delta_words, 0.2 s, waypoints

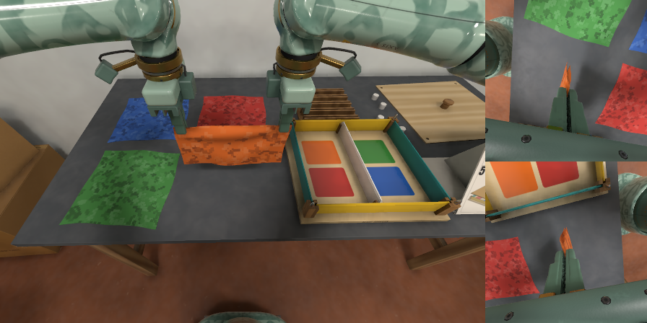R 88 297 331, 0 100 0, 1 0 -100, 2. L -129 298 326, 0 100 0, -1 0 100, 2. Base. Head 0 52. Camera 517, 0 79 62, 100 0 0

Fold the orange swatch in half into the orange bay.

R right 1 away 1 tipaway 0 close 1 L right 1 away 1 tipaway 0 close 1 B510497477
